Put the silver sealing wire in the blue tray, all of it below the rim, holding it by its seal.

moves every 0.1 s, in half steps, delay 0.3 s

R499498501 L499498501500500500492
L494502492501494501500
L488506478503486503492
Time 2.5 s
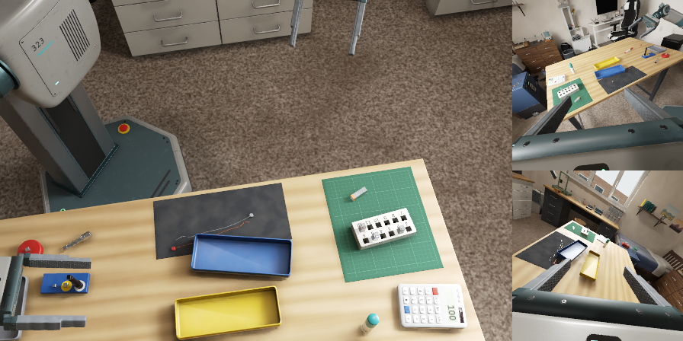C562 R405752317594533506518466408128e269764341 L527735453480550416403502524128e486750553

L480514460506474505500
L474520446509466508492
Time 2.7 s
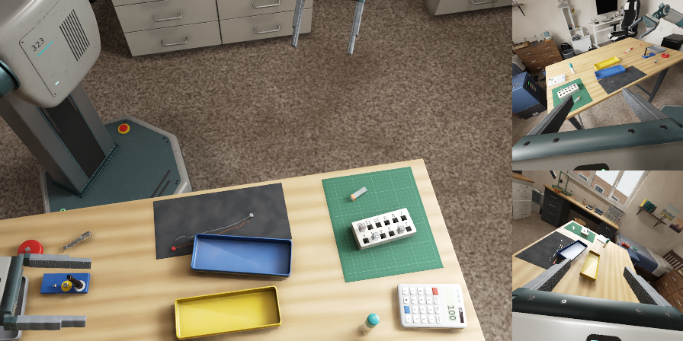C562 R405752317594533506518466408128e269764341 L527736453480551416403502524120e486750553

L469524436509460511500
L466528434510456512491
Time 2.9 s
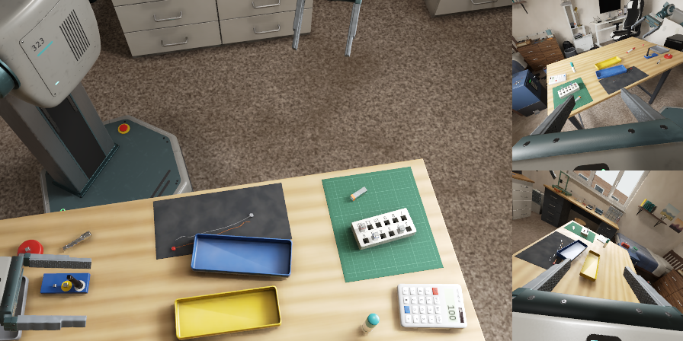C562 R405752317594533506518466408128e269764341 L526737450485552416402501518112e486751553

L466530431510454512500
L464534432510454512492
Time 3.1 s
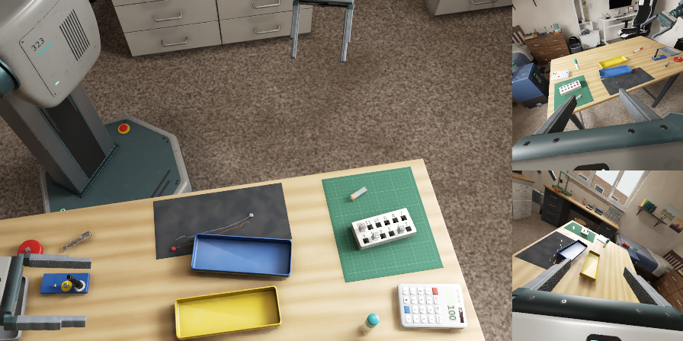C562 R405752317594533506518466408128e269764341 L524739445492554416400498507104e485753554

L464534432510454512500
L466536434510454512492
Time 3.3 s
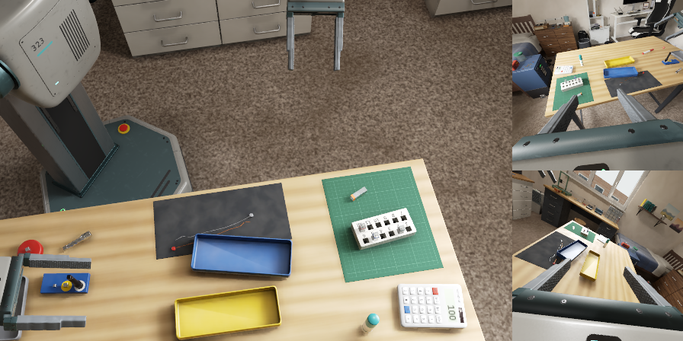C562 R405752317594533506518466408128e269764341 L521741439501557418400494494095e485753553

L466536434510452512500
L465538435512452511492
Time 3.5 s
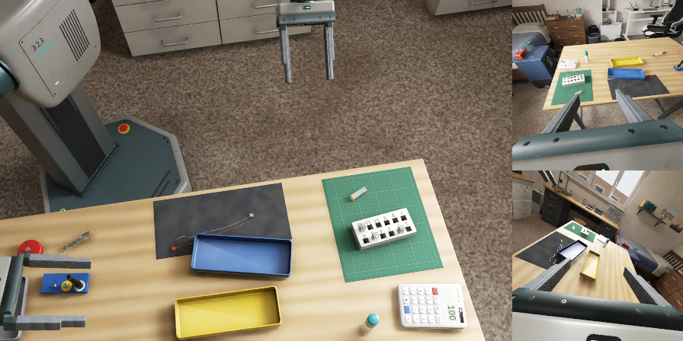C562 R405752317594533506518466408128e269764341 L519745433510560420402491481087e486754551

L466542436512452511500
L465542438512452511492
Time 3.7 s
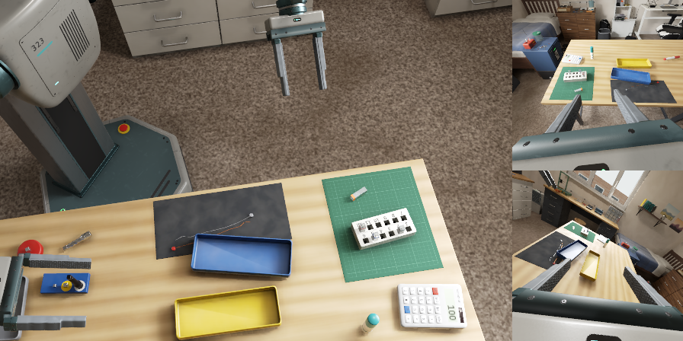C562 R405752317594533506518466408128e269764341 L516748428518562424406488468079e487754546

L466544439512454514500
L465544441512454514491
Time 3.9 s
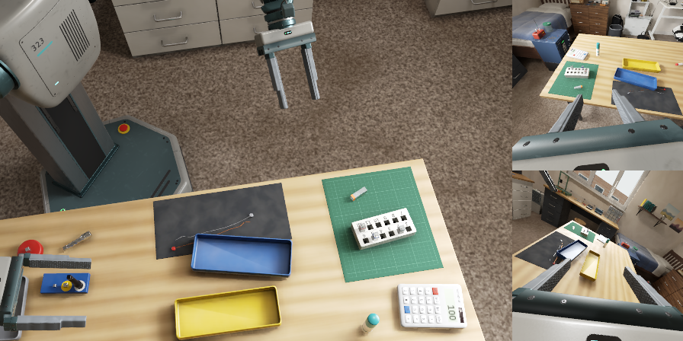C562 R405752317594533506518466408128e269764341 L513751422526566429411487456071e488755540

L465544441512454514500
L463546442512452511492
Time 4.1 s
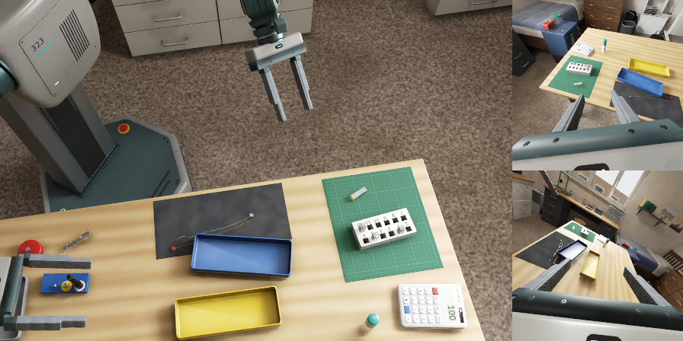C562 R405752317594533506518466408128e269764341 L510755417532569435418486444063e489756531

L463548442512452511500e490498374
L462548444512452511492e493478386
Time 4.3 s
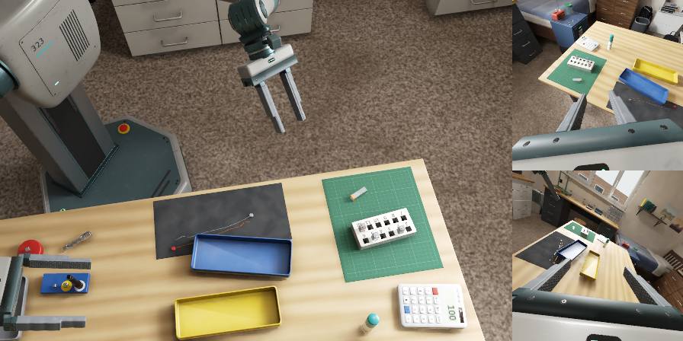C562 R405752317594533506518466408128e269764341 L508759412537573442427485434054e489756522

L464548445512452511500e497456394
L464550448513454512500e497442400
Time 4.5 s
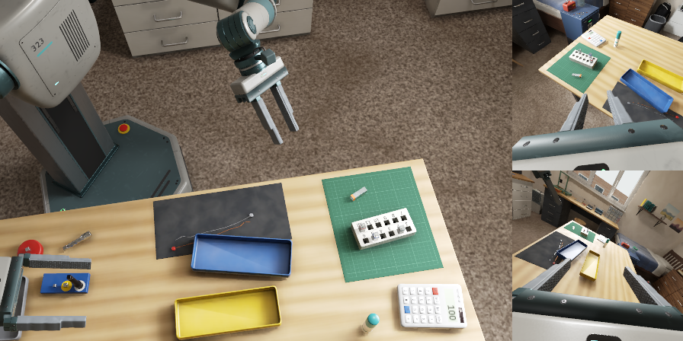C562 R405752317594533506518466408128e269764341 L505763407542576450437485424046e489757512

L464550448513454512500e493438398
L464552448513454512500e487436396
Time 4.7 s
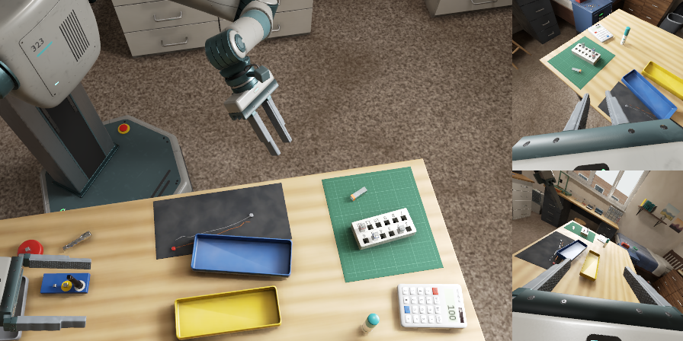C562 R405752317594533506518466408128e269764341 L502767402546579459448486416038e488754503

L462552449512452511500e480440395
L462554449512452511497e471444392
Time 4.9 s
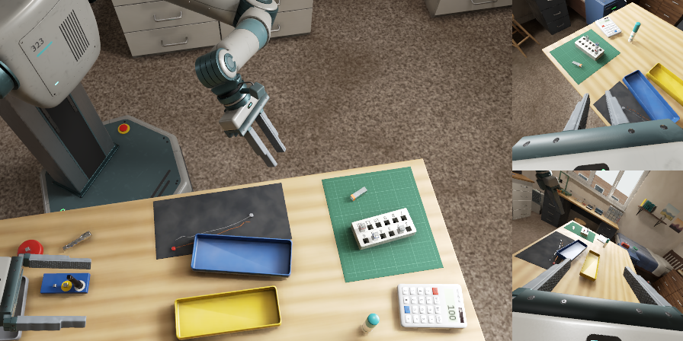C562 R405752317594533506518466408128e269764341 L499771398548582468460487409038e488749495

L462554452510454512500e466446395
L462556452510454512500e459450397
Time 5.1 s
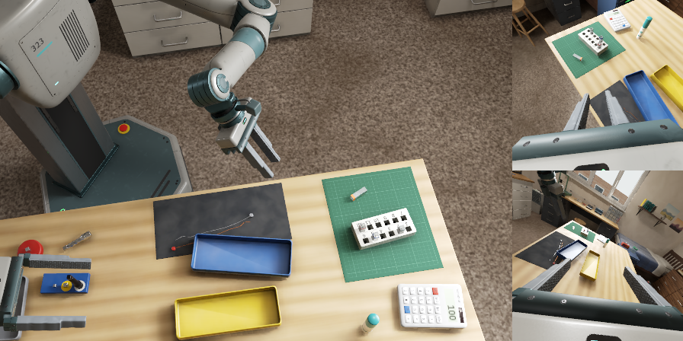C562 R405752317594533506518466408128e269764341 L496776393549584477473490404038e487744486

L464556456510456512500e455454402
L466556460510458512500e449468405
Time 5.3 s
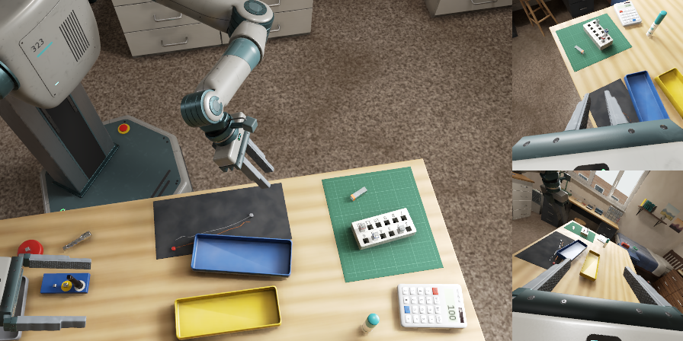C562 R405752317594533506518466408128e269764341 L493780389549586487487493401035e484739478

L472550466508466510500e454478423
L476546470505476507500e459492438
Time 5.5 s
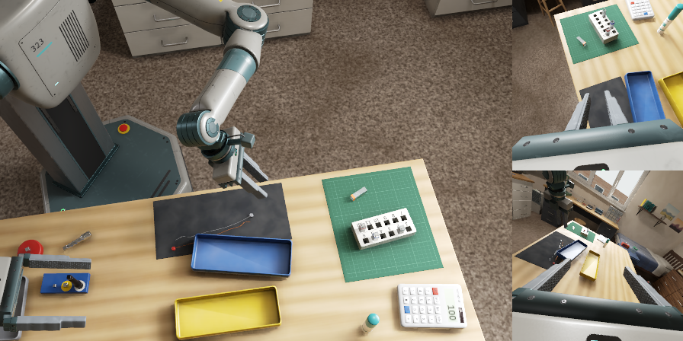C562 R405752317594533506518466408128e269764341 L490785385547588496500496400035e480735470

L482534478e473496462
L490522488e483500477
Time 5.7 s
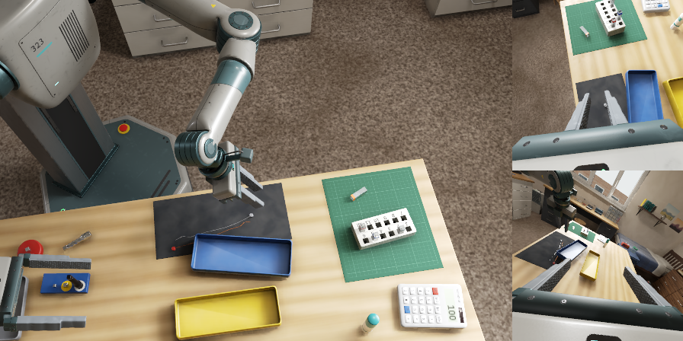C562 R405752317594533506518466408128e269764341 L488790382544590504511499401035e476733463

Le492504490
hold
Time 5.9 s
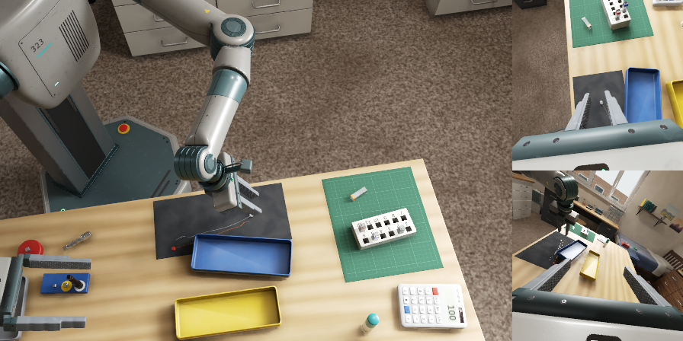C562 R405752317594533506518466408128e269764341 L486793379542590507516500401035e474733459

hold
L499498504500500500500
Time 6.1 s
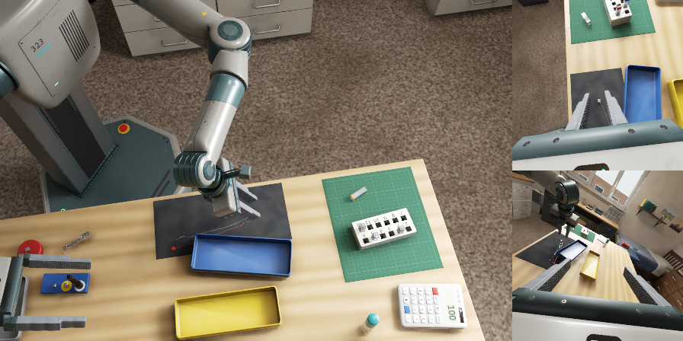C562 R405752317594533506518466408128e269764341 L486795379542590507516500401035e473733458

L499500504
L497516503500502500500
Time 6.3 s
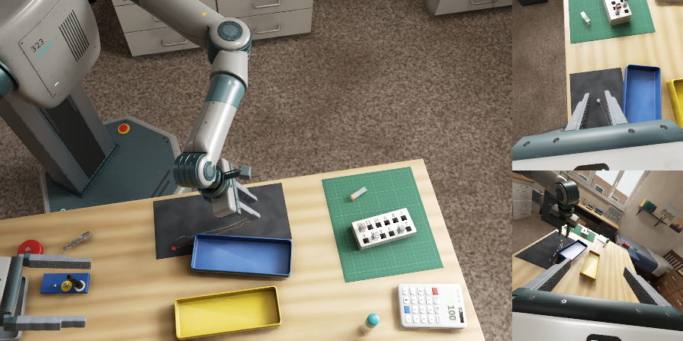C562 R405752317594533506518466408128e269764341 L486795379542590507516500401035e473733458

L496530502
L496540502
L499538501500502500500
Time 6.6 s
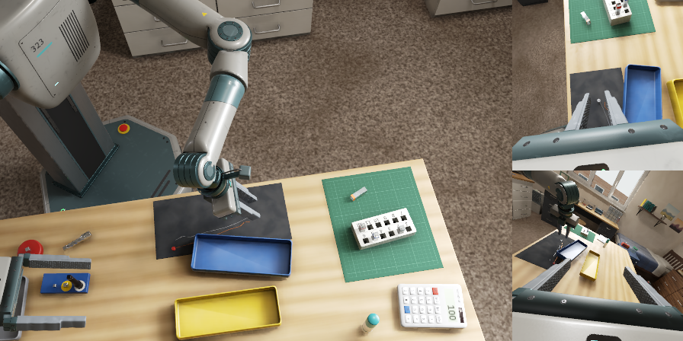C562 R405752317594533506518466408128e269764341 L486795379542590507516500401035e473733458

L499530501
L499522501
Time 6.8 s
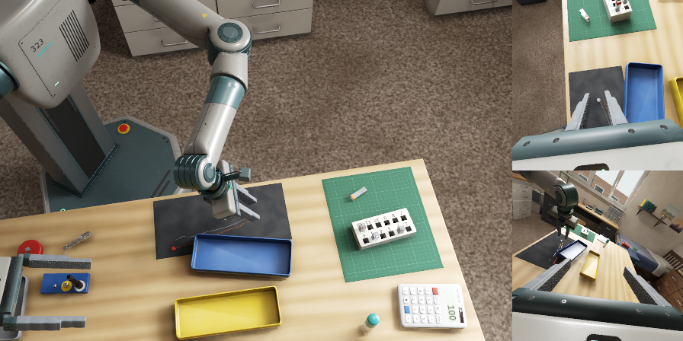C562 R405752317594533506518466408128e269764341 L485799379542590507515500401035e473735458

L499512501
hold
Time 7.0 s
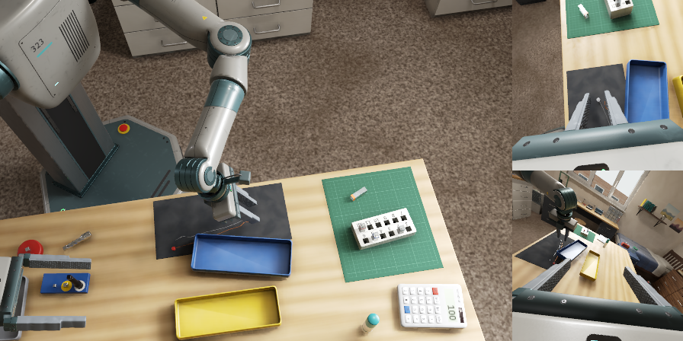C562 R405752317594533506518466408128e269764341 L486802379542590507515500401035e473737458

L500500503
hold
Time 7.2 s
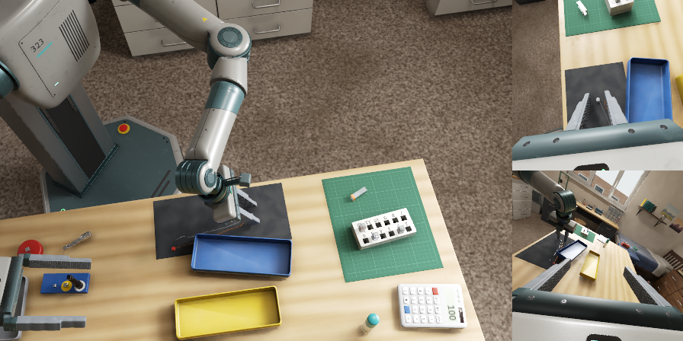C562 R405752317594533506518466408128e269764341 L485803379542590507515500401035e472738458

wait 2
L500498503500500500465
hold
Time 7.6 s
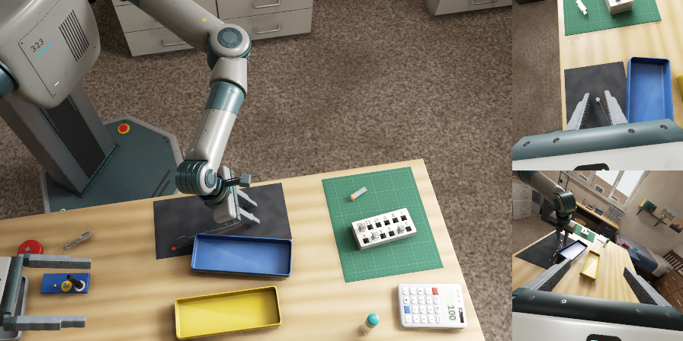C562 R405752317594533506518466408128e269764341 L485803379542590506515500401035e472738458

hold
hold
hold
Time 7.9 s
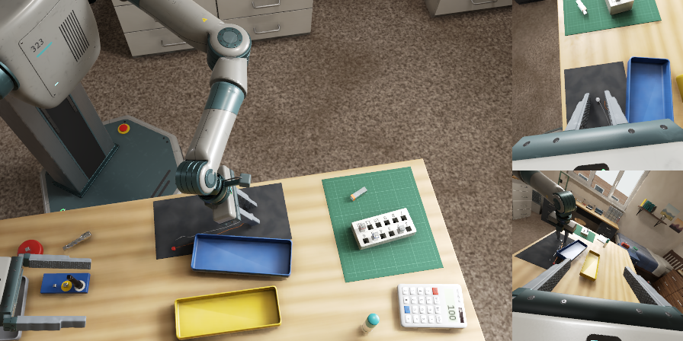C562 R405752317594533506518466408128e269764341 L485803378542590506515500401017e472738458

L499486501499502499500
L499468501499506499500
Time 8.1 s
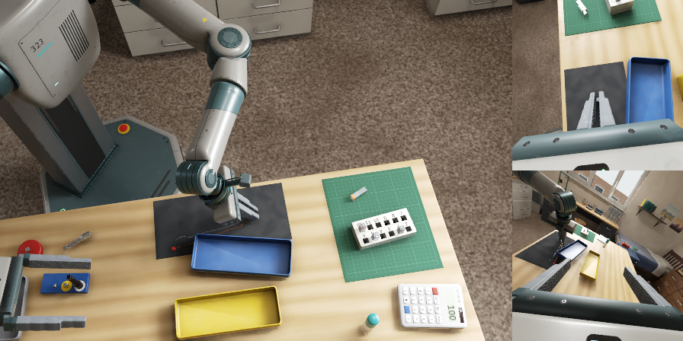C562 R405752317594533506518466408128e269764341 L486803379542590507515500401008e472738458

L503442497499512499500
L505420491500518500500
L517408472501524499500
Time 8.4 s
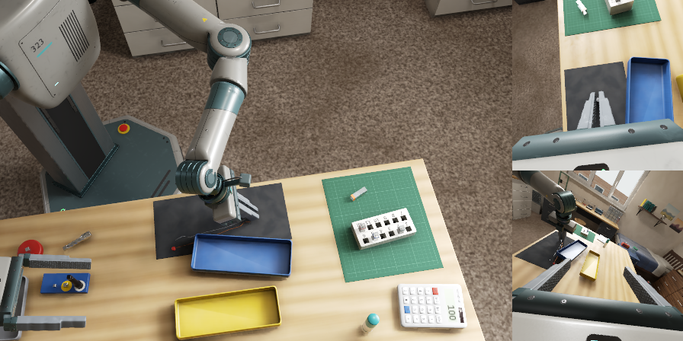C562 R405752317594533506518466408128e269764341 L486802378543590506514500401008e473737458

L530406449501530499500
L546426423500534497500
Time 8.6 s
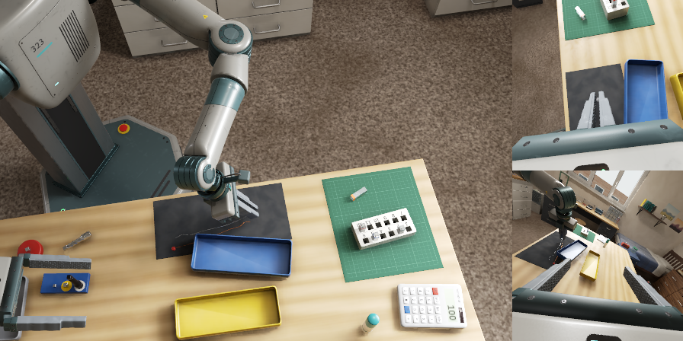C562 R405752317594533506518466408128e269764341 L486797378543590504509500400008e474734459

L558454404498536496500
L562484397497536497500
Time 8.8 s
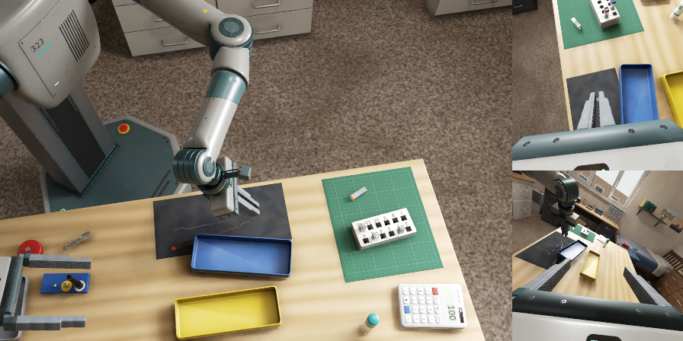C562 R405752317594533506518466408128e269764341 L488789375543590501502500400008e474729458

L561508401497534497500
L553524416497530497500
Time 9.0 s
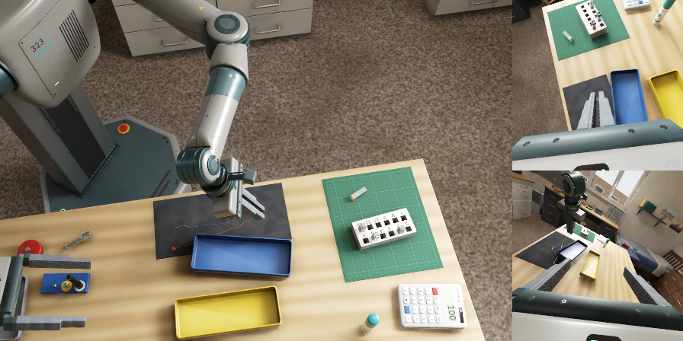C562 R405752317594533506518466408128e269764341 L492784367543590497492501400008e471725454

L541534434497524494500
L528530458497516494500
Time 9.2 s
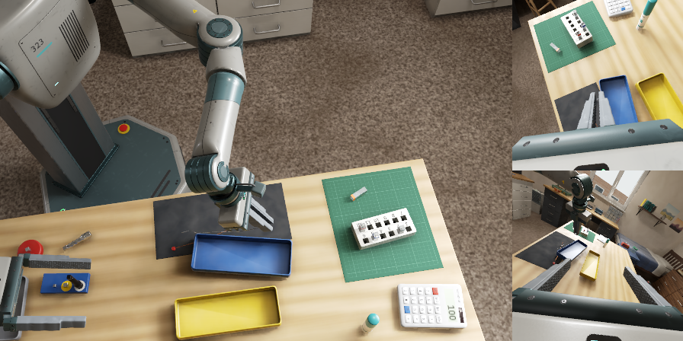C562 R405752317594533506518466408128e269764341 L497784359543590493483501402008e467724449

L515518478
hold
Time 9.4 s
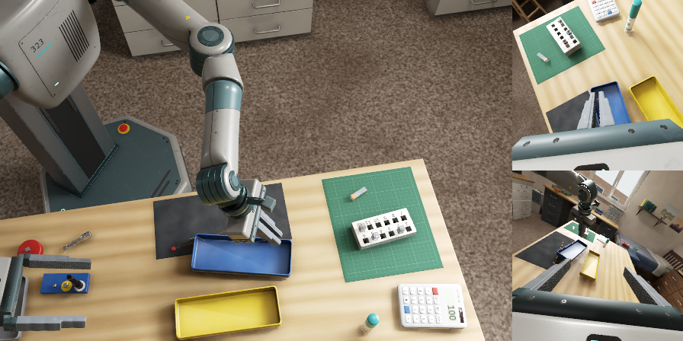C562 R405752317594533506518466408128e269764341 L501787352543590490475501403008e462725444

hold
L499500504500502500500
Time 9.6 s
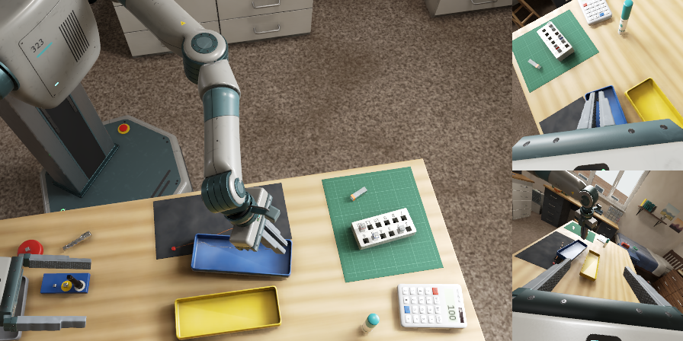C562 R405752317594533506518466408128e269764341 L503789350544589488472500404008e460727443

hold
hold
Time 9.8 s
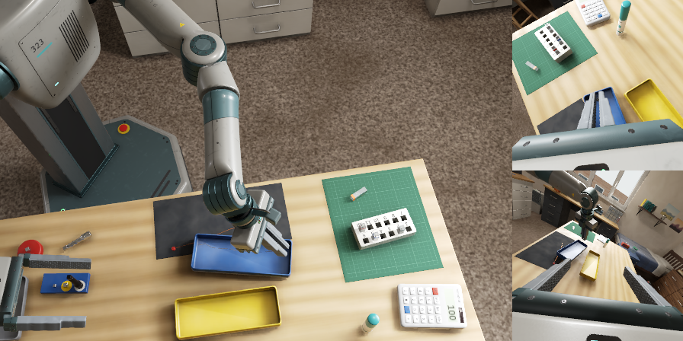C562 R405752317594533506518466408128e269764341 L503789349544589487472500404008e460727442

hold
L497514503499494501500
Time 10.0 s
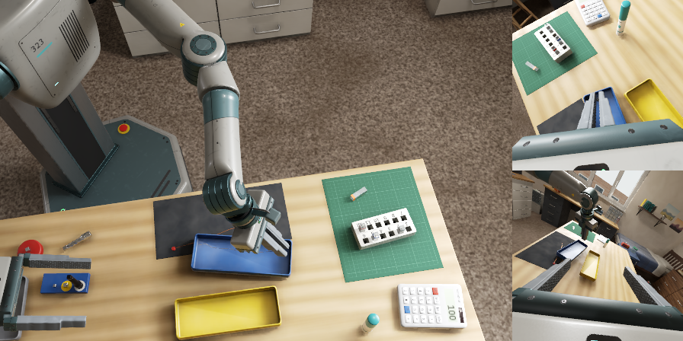C562 R405752317594533506518466408128e269764341 L503790349544589487471500404008e460727443

L497530503499490501500
L497546503
L496548502499494499500
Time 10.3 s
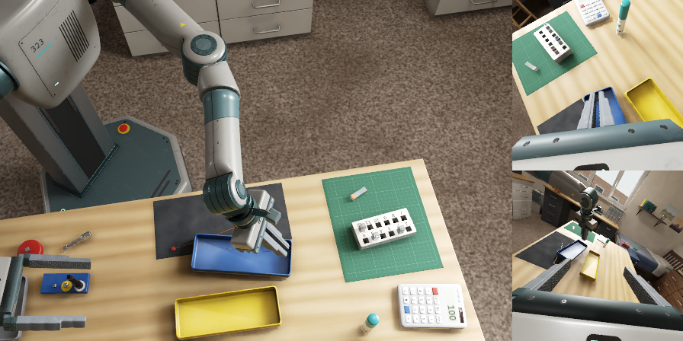C562 R405752317594533506518466408128e269764341 L503790349544589487471500404008e460727443

L496546504
L496538504
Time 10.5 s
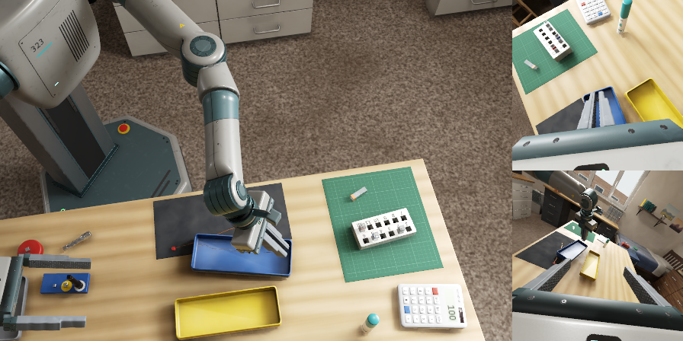C562 R405752317594533506518466408128e269764341 L503793350543589488474500403008e458729441

L497528506
L499522504
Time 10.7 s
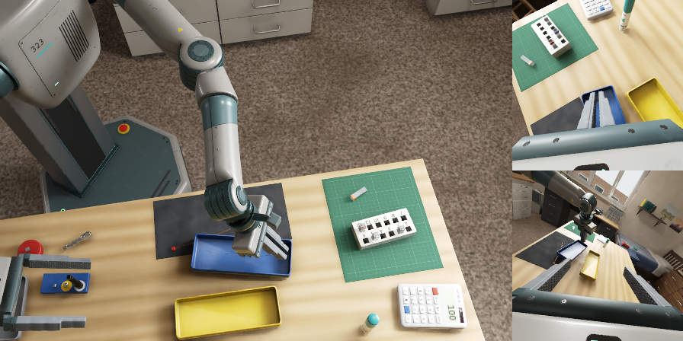C562 R405752317594533506518466408128e269764341 L503797349544589489476500403008e458732441

L497512503
hold
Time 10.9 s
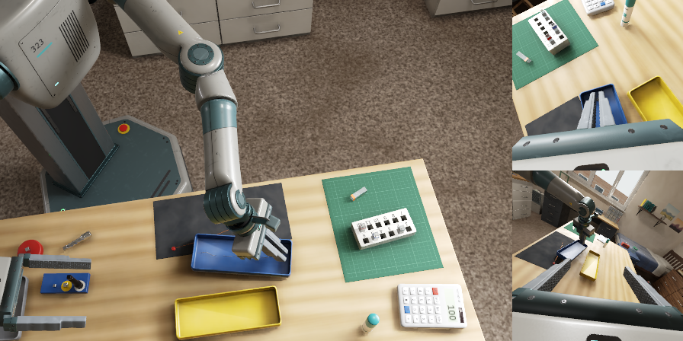C562 R405752317594533506518466408128e269764341 L503800349544589489476500403008e458733441

hold
hold
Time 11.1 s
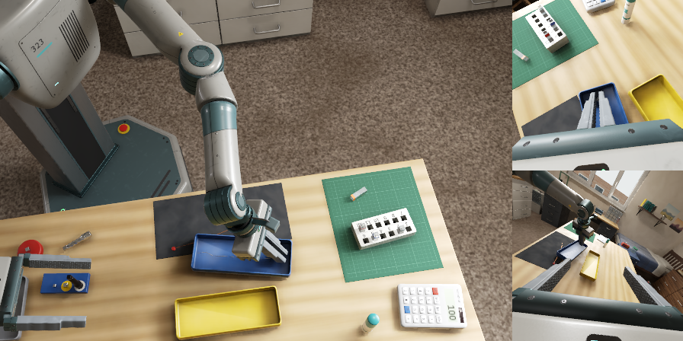C562 R405752317594533506518466408128e269764341 L503802350544589489476500403008e457734441

L499498504
hold
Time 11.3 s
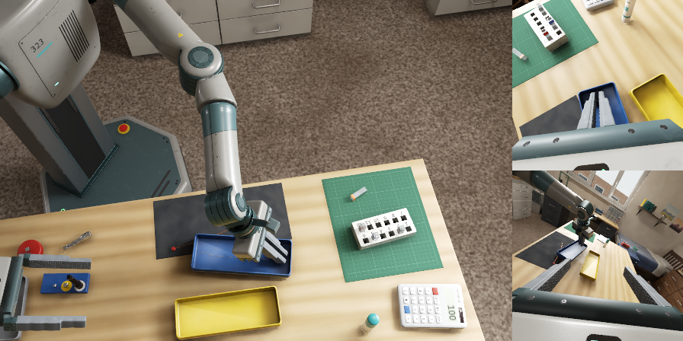C562 R405752317594533506518466408128e269764341 L502803349544589489476500403008e457734441

L499498504500500500518
hold
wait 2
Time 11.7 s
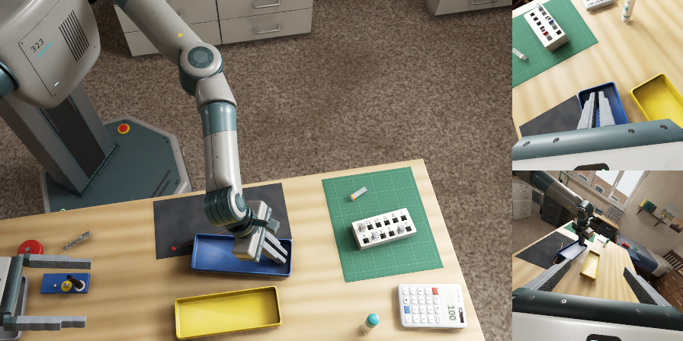C562 R405752317594533506518466408128e269764341 L502803349544589489476500403013e457734441

L499486504
L499466504
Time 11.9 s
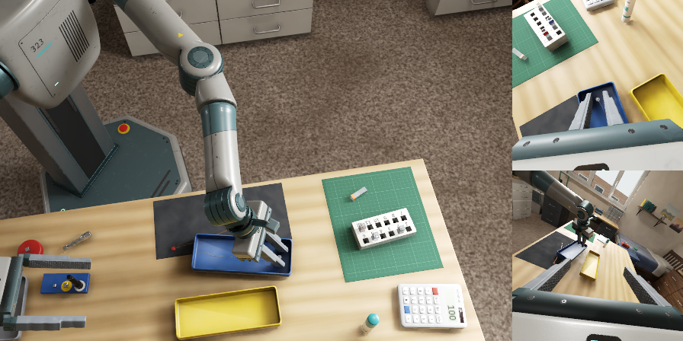C562 R405752317594533506518466408128e269764341 L502803350544589489476500403026e457734441

L494438503
L486414506
L466402510
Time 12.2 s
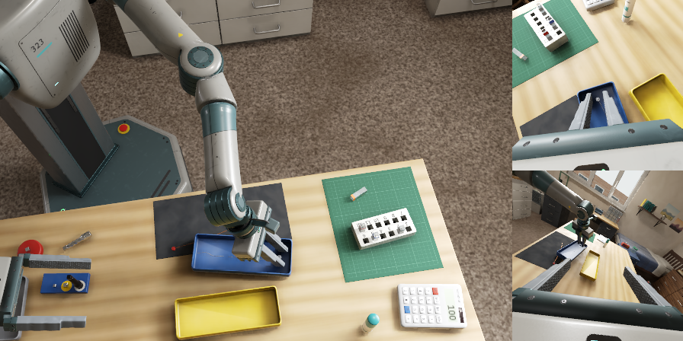C562 R405752317594533506518466408128e269764341 L502801350544589489476500403026e458733441

L443398518
L416408524501500501525
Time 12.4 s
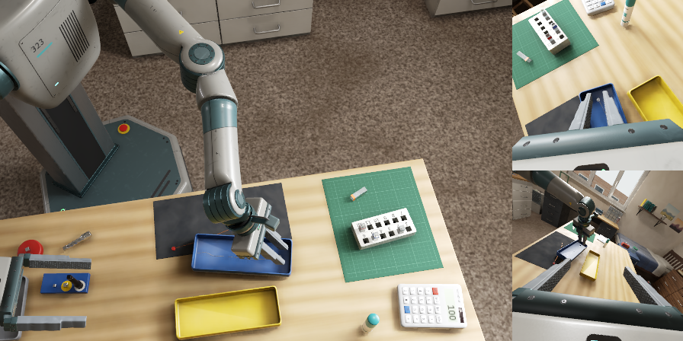C562 R405752317594533506518466408128e269764341 L502795350544589489476500403026e459730442

L395424529
L382442531501500501538
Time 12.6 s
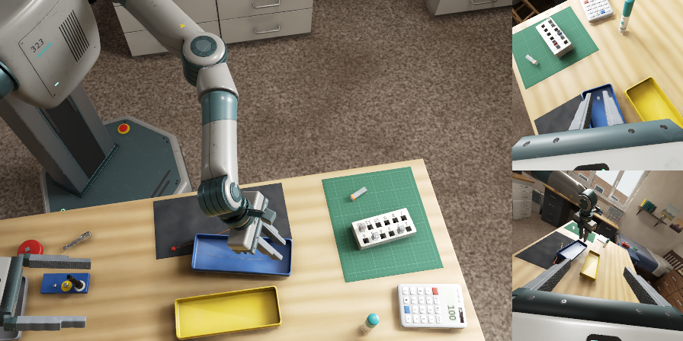C562 R405752317594533506518466408128e269764341 L498787350544589488476499403026e461726444

L377458534
L383468534501498501504
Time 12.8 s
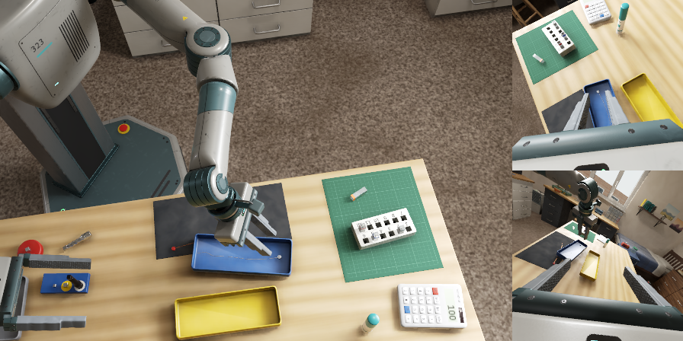C562 R405752317594533506518466408128e269764341 L491780352544589488476500403051e463722446

L394478530
L420486522
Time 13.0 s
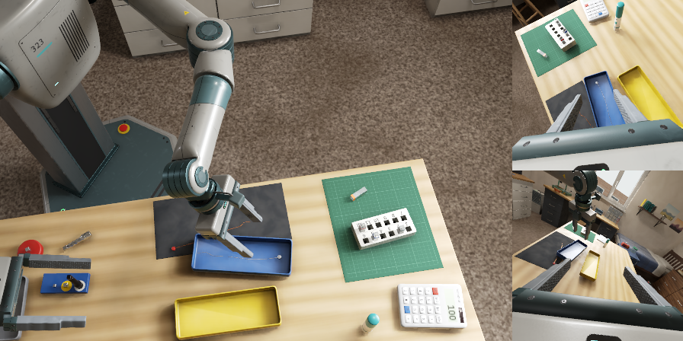C562 R405752317594533506518466408128e269764341 L481776355544589488475500403076e465720447

L451494515
hold
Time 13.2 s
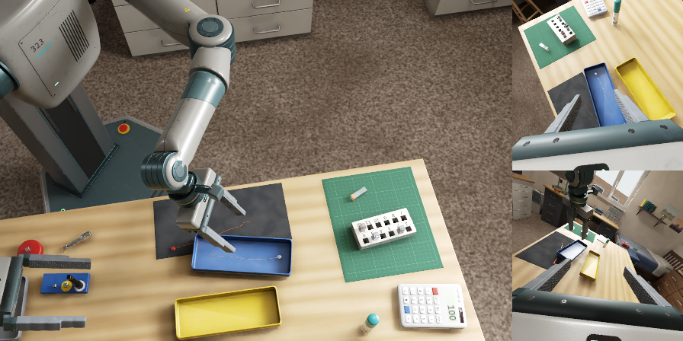C562 R405752317594533506518466408128e269764341 L472774357544589489476500403080e465719447

L492500503500500500500
L497498503
